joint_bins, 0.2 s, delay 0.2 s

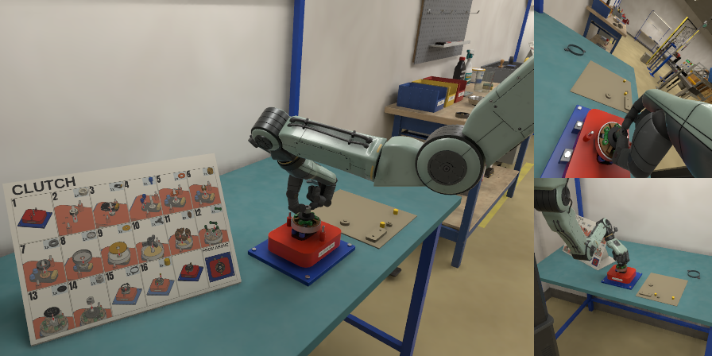R joints -32 28 67 -34 -112 111, 587 181 121, 0 0 -100, 4 -100 0, 6, tips 22 38 128, 24 72 131, 8 54 76, -13 51 68. Torso joints 841. Base. Camera -148 694 587, 81 -44 -39, -46 -89 3

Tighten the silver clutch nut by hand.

126 108 160 119 152 74 16 128 126 128 128 130 128 128 128 128 128 128 128 128 128 128 128
